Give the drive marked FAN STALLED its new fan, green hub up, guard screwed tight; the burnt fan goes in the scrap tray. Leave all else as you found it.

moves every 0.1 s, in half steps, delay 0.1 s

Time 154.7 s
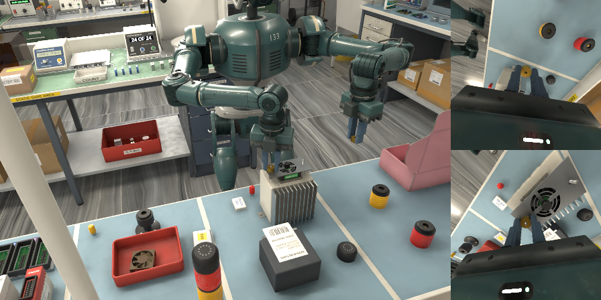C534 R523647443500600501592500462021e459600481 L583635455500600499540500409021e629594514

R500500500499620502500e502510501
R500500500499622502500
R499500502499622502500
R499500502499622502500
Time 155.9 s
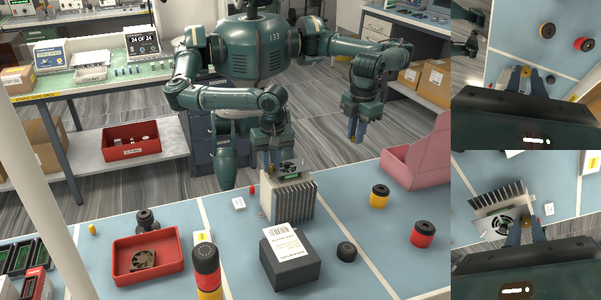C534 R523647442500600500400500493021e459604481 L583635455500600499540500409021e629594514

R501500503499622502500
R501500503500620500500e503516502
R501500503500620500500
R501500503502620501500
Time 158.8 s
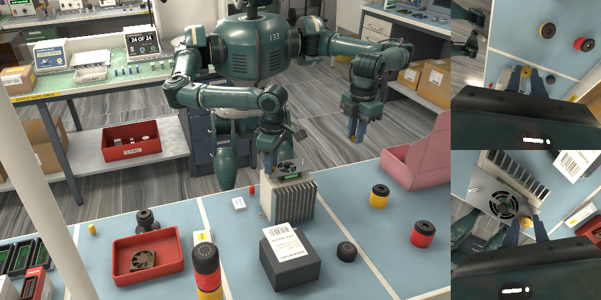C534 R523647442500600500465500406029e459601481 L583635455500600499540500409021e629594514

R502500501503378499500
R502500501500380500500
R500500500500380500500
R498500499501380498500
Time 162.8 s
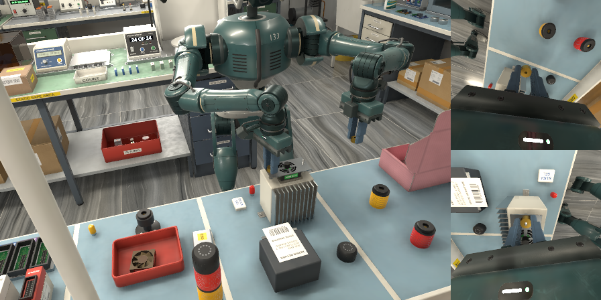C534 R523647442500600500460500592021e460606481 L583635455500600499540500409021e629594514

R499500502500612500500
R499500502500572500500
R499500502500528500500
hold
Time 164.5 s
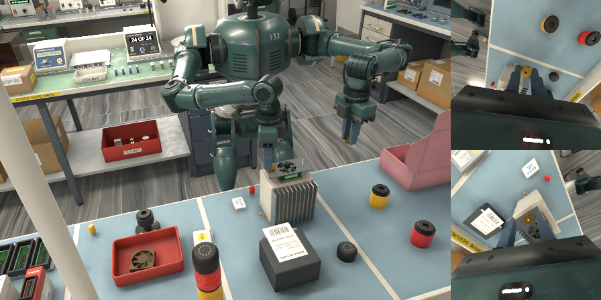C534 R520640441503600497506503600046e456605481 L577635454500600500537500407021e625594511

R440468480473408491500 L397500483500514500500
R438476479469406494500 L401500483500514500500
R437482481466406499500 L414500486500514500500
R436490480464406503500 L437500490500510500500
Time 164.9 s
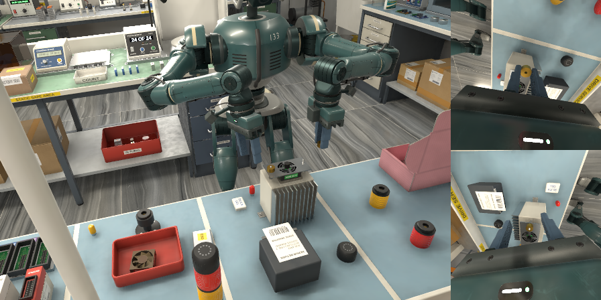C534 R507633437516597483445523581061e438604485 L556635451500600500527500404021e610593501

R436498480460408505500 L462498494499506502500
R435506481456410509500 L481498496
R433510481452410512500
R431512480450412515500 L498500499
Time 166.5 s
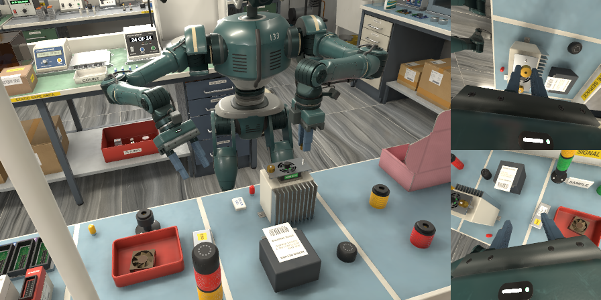C534 R472635427546576454429500429061e402609511 L546636449500600500524500403021e602593498

L501542498500472500500
L500536500500482500500
L500526500
L500520500500498500500
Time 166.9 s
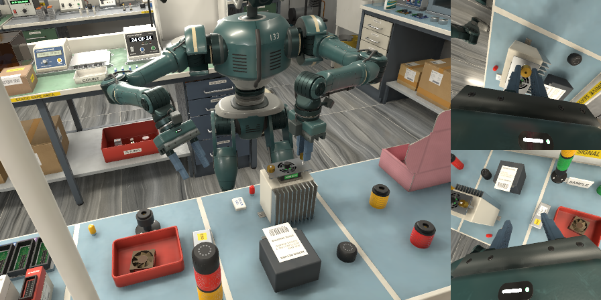C534 R473635427546576454429500429061e402609511 L546644449500600500540500409021e602597498

L500522500
L500518500
L500512500
L498512499
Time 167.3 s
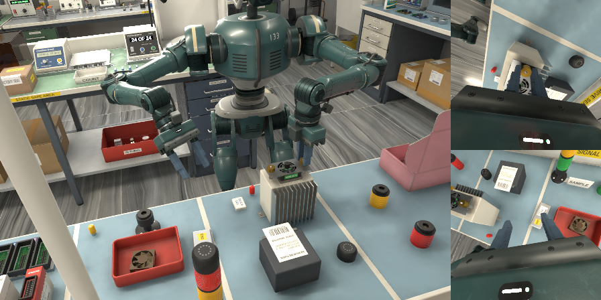C534 R473635427546576454429500429061e402609511 L546648449500600500541500409021e603599498

hold
hold
L498512499500550500500
L500512500500600500500
L500510500501622498500
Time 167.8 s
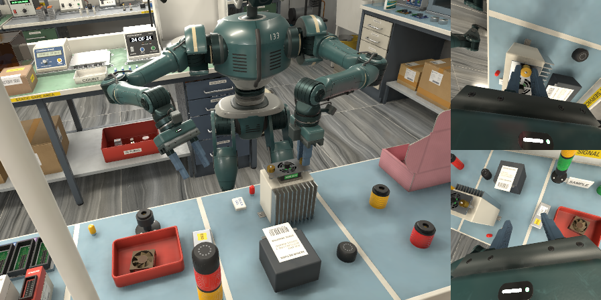C534 R473635427546576454429500429061e402609511 L546648449500600500518500402021e603599498

L500510500501622498500
L500510500500622500500
L500510500500624500500
L500510500501624498500
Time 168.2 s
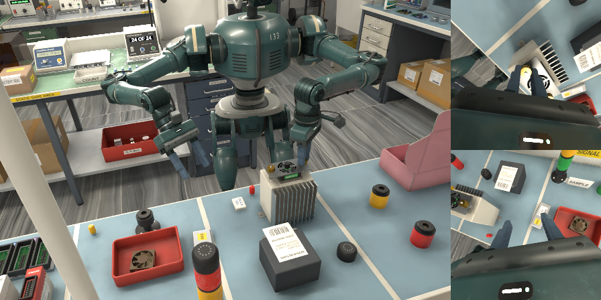C534 R473635427546576454429500429061e402609511 L546648449500600500435500424021e603599498

L500510500501622498500
L500510500500622500500
L502510501503624499500
L502508501501624498500
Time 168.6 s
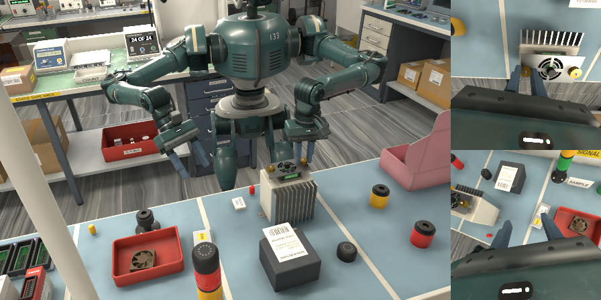C534 R473635427546576454429500429061e402609511 L546648449500600499400500503021e603598498

L502508501501622498500
L501508498501622498500
L501508498501624498500
L501508498501624498500
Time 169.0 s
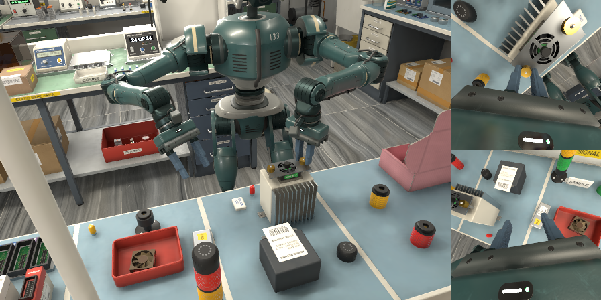C534 R473635427546576454429500429061e402609511 L547648449500600500440500580021e604597498

L501508498501624498500
L501508498501622498500
L501508498501622498500
L501506498501624498500
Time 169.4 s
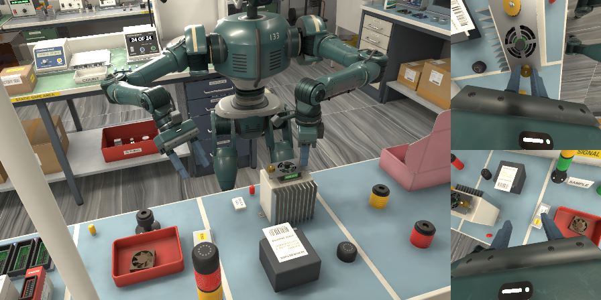C534 R473635427546576454429500429061e402609511 L547648449500600500525500597021e603597498

L501506498501624498500
L501506498501622498500
L499506497501622498500
L499506497501624498500
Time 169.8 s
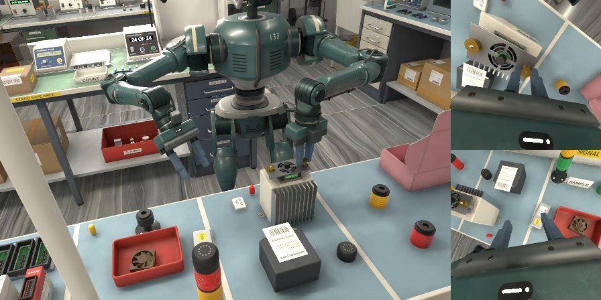C534 R473635427546576454429500429061e402609511 L547648449499600500591501541021e603597498

L499506497501624498500
L499506497501622498500
L498506499501614498510
L499504497500574500507
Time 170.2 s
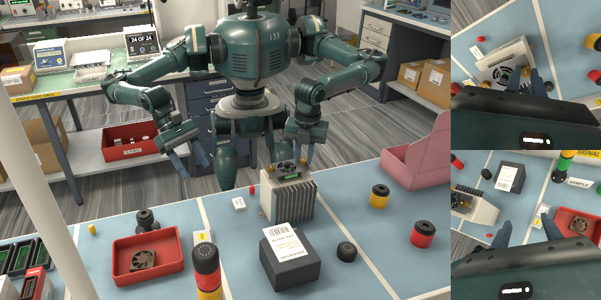C534 R473635427546576454429500429061e402609511 L546648449500600500589500455021e603596498

hold
L500500500
hold
hold
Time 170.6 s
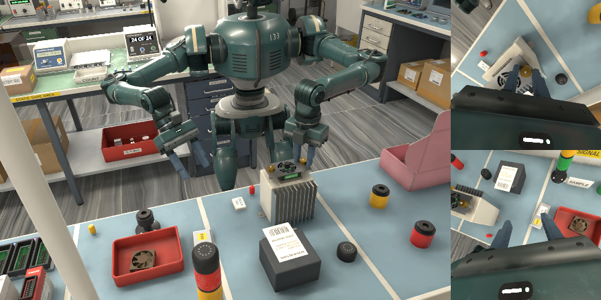C534 R473635427546576454429500429061e402609511 L546649449499600500577501437028e603597498

hold
L500500500500452500500
L502500501500402500500
L502500501500380500500
L500500500500378500500
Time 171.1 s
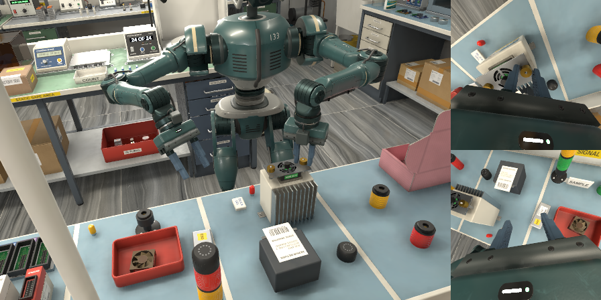C534 R473635427546576454429500429061e402609511 L546649449500600500594500467028e603597498

L500500500500378500500
L500500500500380500500
L502500501500380500500
L502500501500380500500
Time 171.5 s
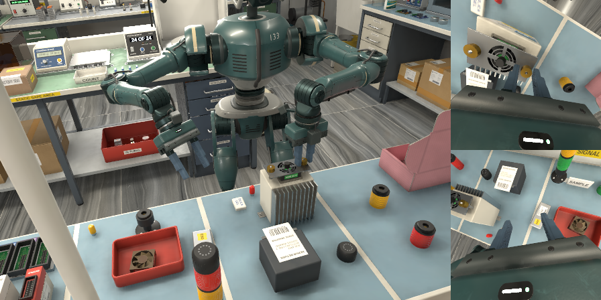C534 R473635427546576454429500429061e402609511 L546649449500600500585500553028e603597498

L500500500500378500500
L500500500498378499500
L499500502498380499500
L500500500500378500500
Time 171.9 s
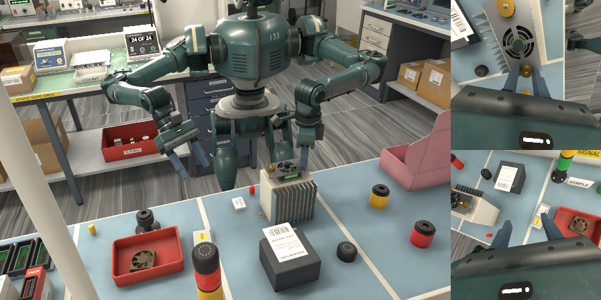C534 R473635427546576454429500429061e402609511 L547649449500600500512500599028e603597498

L500500500499378502500e501492498
L500500500500380500500
L500498500500380500500
L500498500500378500500
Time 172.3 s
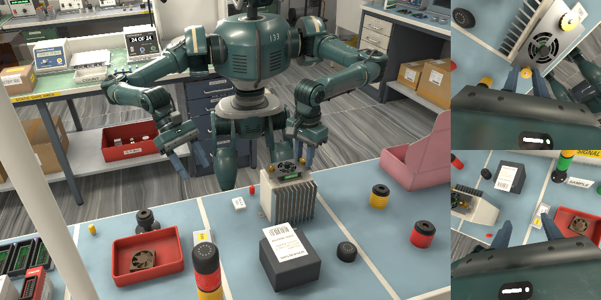C534 R473635427546576454429500429061e402610510 L547649449500600500430500571028e603597498

L500500500498378499500
L500500500498378499500
L500500500500380500500
L500500500500380500500
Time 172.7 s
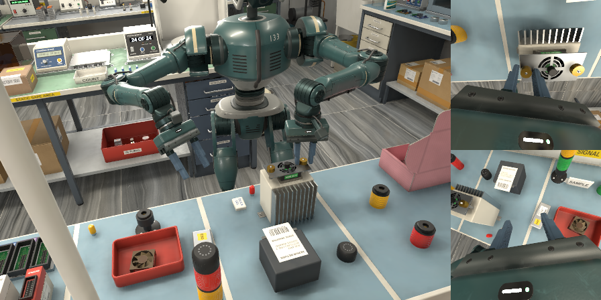C534 R473635427546576454429500429061e402610510 L547648449500600500401500489028e603597498

L500500500500380500500
L500500500500380500500
L500500500500378500500
L500500500498378499500
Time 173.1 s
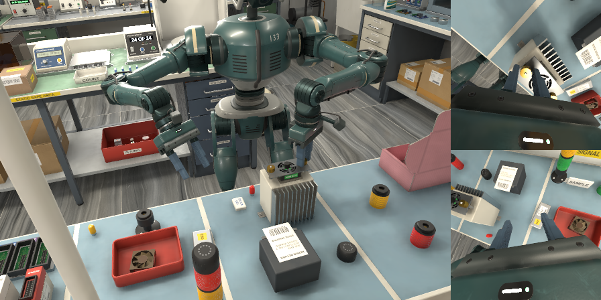C534 R473635427546576454429500429061e402610510 L547648449500600500446500416028e603597498

L500500500498380499500
L500500500499386502472
L500500500499428502500
L500500500500474500500
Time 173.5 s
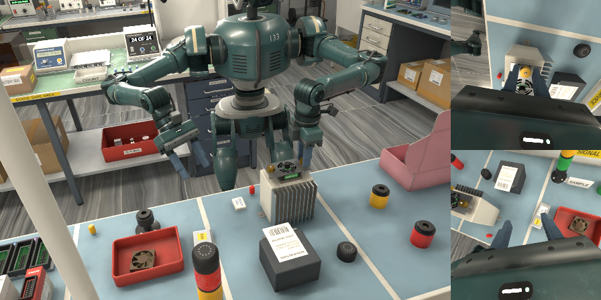C534 R473635427546576454429500429061e402610510 L547648449500600500530500405025e603598498

hold
hold
hold
L500500500500550500500
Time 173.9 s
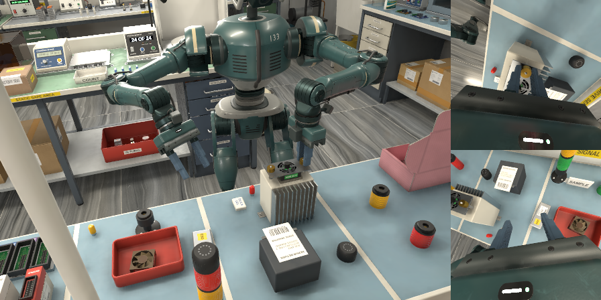C534 R473635427546576454429500429061e402610510 L547648449500600500541500409020e603598498

L500500500500600500500
L500502500500620500500
L500502500500620500500
L500502500501620498500
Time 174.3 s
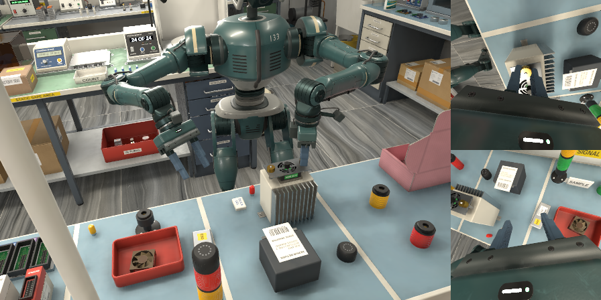C534 R473635427546576454429500429061e402610510 L547648449500600500473500404020e603598498

L500502500501620498500
L500502500500622500500
L500502500502620501500
L500502500501622498500
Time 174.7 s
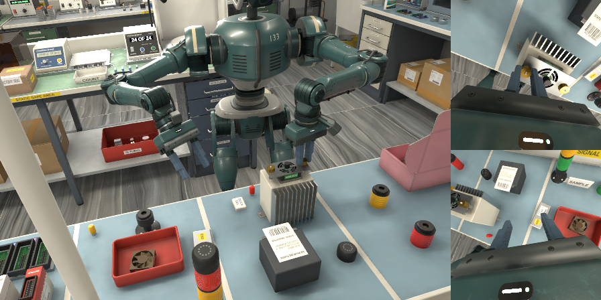C534 R473635427546576454429500429061e402610510 L547648449500600500408500460020e603597498

L500502500501622498500
L500502500501620498500
L500502500501620498500
L502502501501622498500
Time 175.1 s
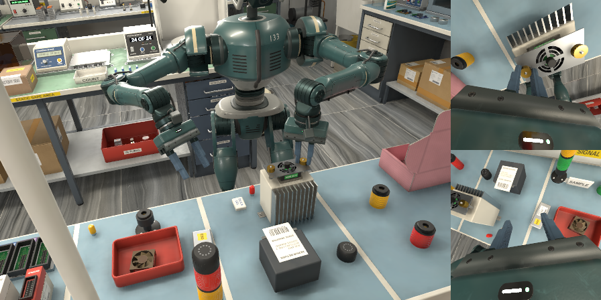C534 R473635427546576454429500429061e402610510 L546648449500600500412500547020e603597498

L502502501501622498500
L502502501501622498500
L502502501501620498500
L503502499501620498500
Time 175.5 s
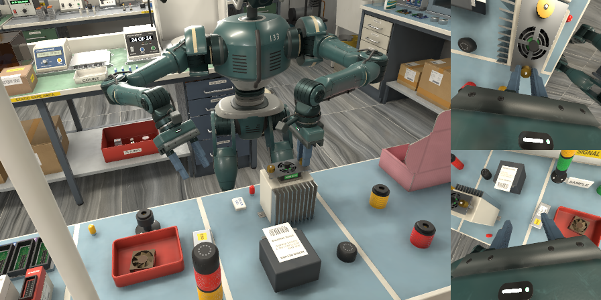C534 R472635427546576454429500429061e402610510 L546648449500600500482500598020e603597498

L503502499500622500500
L501502498500622500500
L501502498501620498500
L501502498501620498500
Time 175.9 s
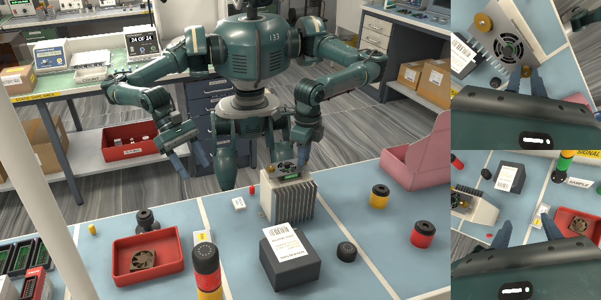C534 R473635427546576454429500429061e402610510 L546648449500600500565500576020e603597498

L501502498500622500500
L501502498500622500500
L501502498501620498500
L501502498501620498500
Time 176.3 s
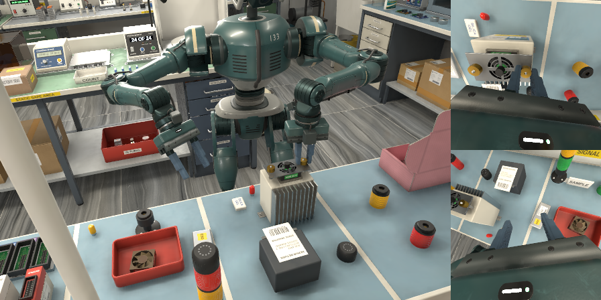C534 R473635427546576454429500429061e402610510 L546648449500600500600500496020e604597498

L501502498501614498510
L501502498500572500508
L501502498500526500500
hold
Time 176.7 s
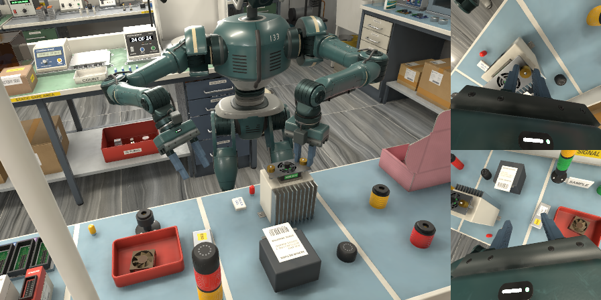C534 R473635427546576454429500429061e402610510 L547649449500600500577500437028e603597498

hold
hold
L498498499500450500500
L497498501500402500500
L499500502500382500500
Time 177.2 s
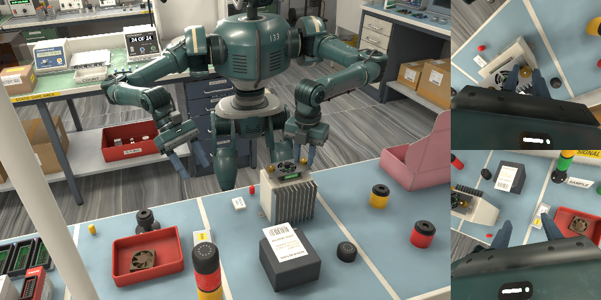C534 R473635427546576454429500429061e402610510 L547649449500600500590500457028e603597498

L500500500500378500500
L500500500500378500500
L500500500498378499500
L500500500498380499500
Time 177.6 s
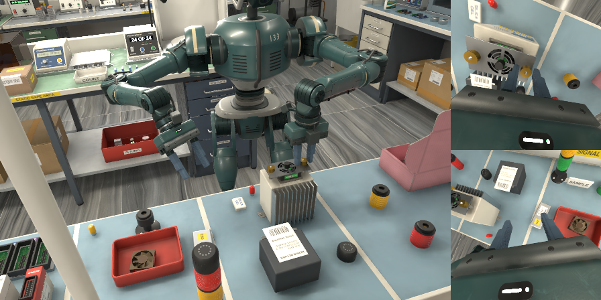C534 R473635427546576454429500429061e402610510 L546649449500600500590500543028e603597498

L500500500500380500500
L500500500499378502500
L500500500499378502500
L500500500500380500500
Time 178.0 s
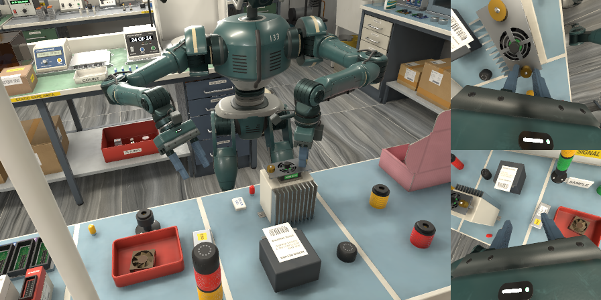C534 R473635427546576454429500429061e402610510 L546649449500600500522500597028e603597498

L500500500500378500500
L500500500500378500500
L500500500500380500500
L500500500498380499500
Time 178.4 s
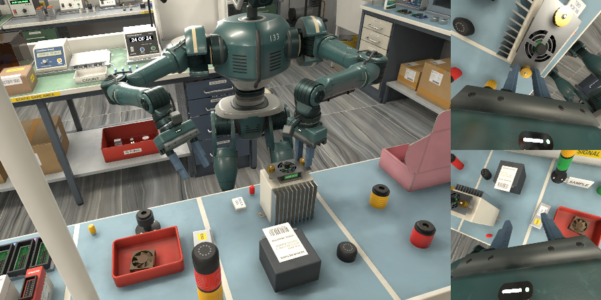C534 R473635427546576454429500429061e402610510 L547648449500600500438500578028e603598498

L500500500498378499500
L500500500500378500500
L500500500499378502500e503498502
L500500500500380500500
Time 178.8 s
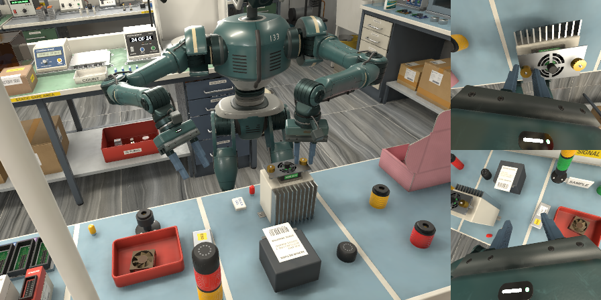C534 R473635427546576454429500429061e402610510 L546648449500600500400500500028e603598498

L500500500500380500500
L500502500500378500500
L500500500498378499500
L500498500498380499500
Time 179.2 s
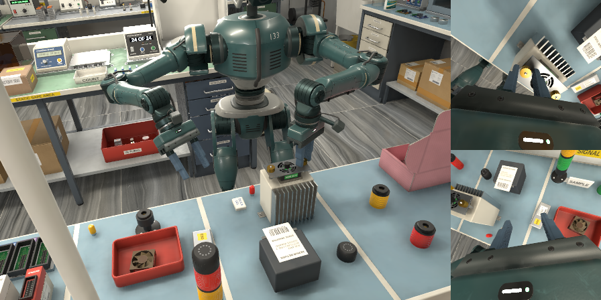C534 R473635427546576454429500429061e402609511 L547649449500600500438500422028e603598498

L500498500500380500500
L500500500500378500500
L500502500500386500472
L499500502500428500500
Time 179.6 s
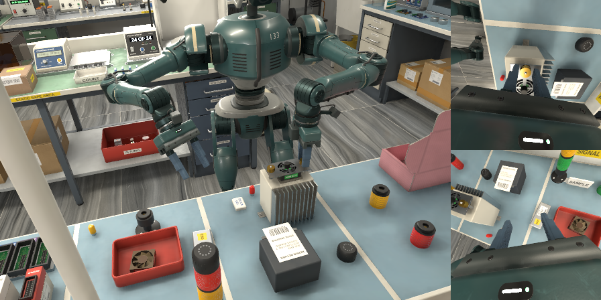C534 R473635427546576454429500429061e402609511 L546648449500600500521500402028e603599498

hold
hold
hold
hold
L500500500500550500500
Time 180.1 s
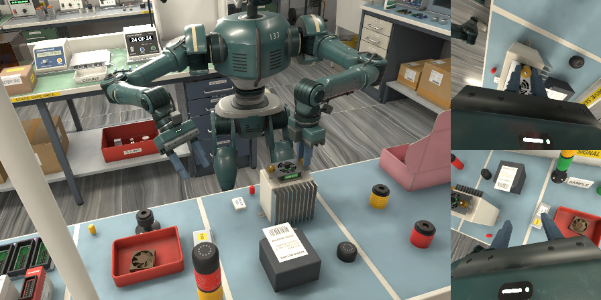C534 R473635427546576454429500429061e402609511 L546648449500600500541500409020e603599498

L500500500500600500500
L500500500500618500500
L500500500500620500500
L500500500500622500500
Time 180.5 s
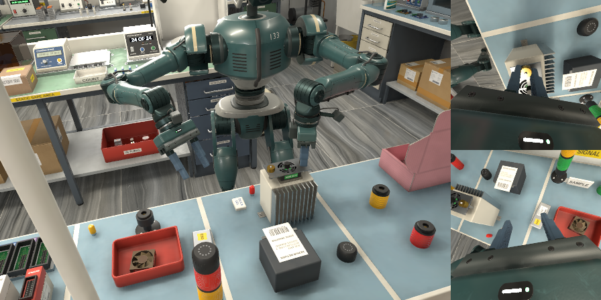C534 R473635427546576454429500429061e402609511 L546648449500600500474500403020e603599498

L500500500500622500500
L500500500501622498500
L500500500501620498500
L500500500501620498500
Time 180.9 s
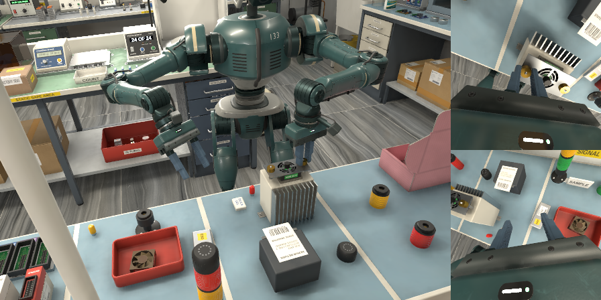C534 R473635427546576454429500429061e402609511 L546648449500600500408500461020e603598498

L500500500501622498500
L500500500501622498500
L500500500501620498500
L500500500501620498500
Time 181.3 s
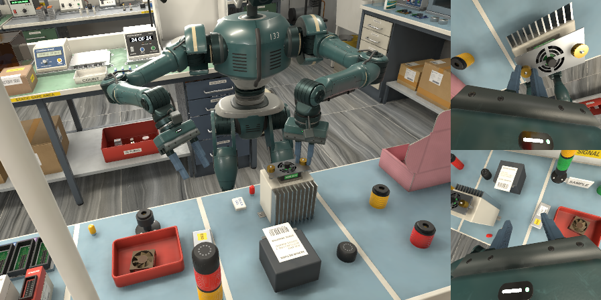C534 R473635427546576454429500429061e402609511 L546649449500600500412500547020e603598498

L500500500501622498500
L500500500500622500500
L500500500500622500500
L500500500500620500500
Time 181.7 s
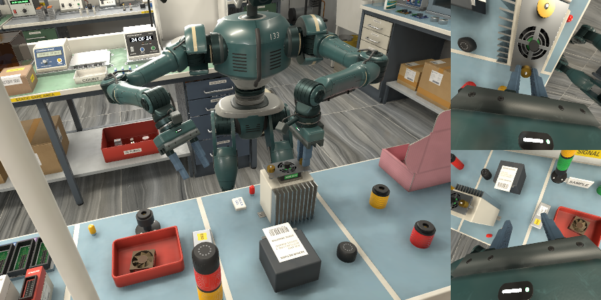C534 R473635427546576454429500429061e402609511 L546649449500600500481500598020e603597498

L500500500501622498500
L500500500501622498500
L500500500501620498500
L500500500503620499500
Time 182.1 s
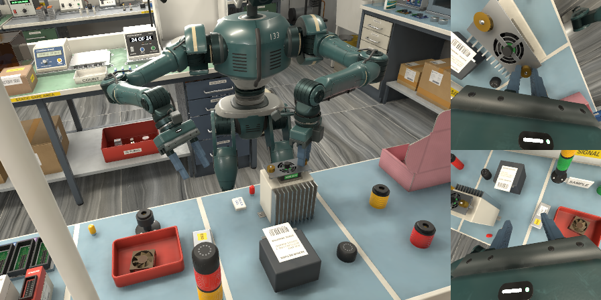C534 R473635427546576454429500429061e402609511 L546649449500600500565500576020e603597498

L500500500503622499500
L500500500501622498500
L500500500500622500500
L500500500500622500500
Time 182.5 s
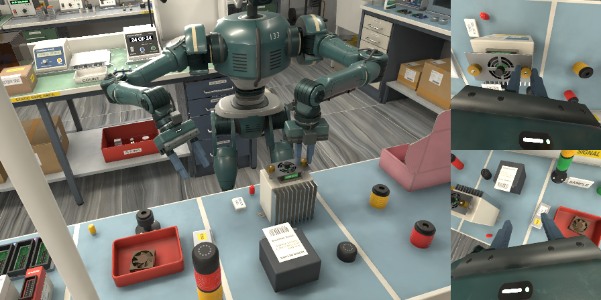C534 R473635427546576454429500429061e402609511 L546649449500600500600500497020e603596498

L500500500501614498510
L500500500501572498508
L500500500500526500500
hold
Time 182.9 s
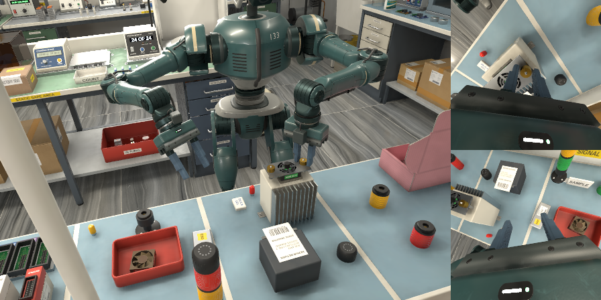C534 R473635427546576454429500429061e402609511 L546649449500600500577500436028e603596498

L500500500500500500500
hold
hold
L500500500500450500500
L500500500500400500500
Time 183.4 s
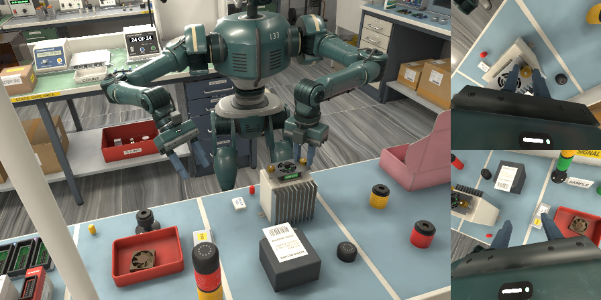C534 R473635427546576454429500429061e402609511 L546649449500600500579500439028e603596498

L500500500500380500500
L500500500500380500500
L500500500498380499500
L500502500498378499500
